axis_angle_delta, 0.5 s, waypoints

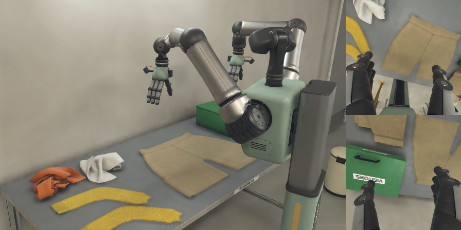R 395 -509 356, 0 -1 -100, 0 100 -1, 126, tips 0 -75 145, 23 74 147, 0 74 147, -23 74 147. L 562 6 357, 0 -1 -100, 0 -100 1, 126, tips 0 76 145, 23 -74 147, 0 -74 147, -23 -74 147. Base. Camera -266 1293 814, 48 -81 -34, -86 -52 2

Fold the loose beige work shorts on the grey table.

right position: -0.3 -1.1 -0.4; rotation: 0.94 -0.30 -0.14 0.6
left position: -0.3 -1.2 0.1; rotation: 0.97 -0.16 -0.19 0.6
base: 0.7 2.7 0.4
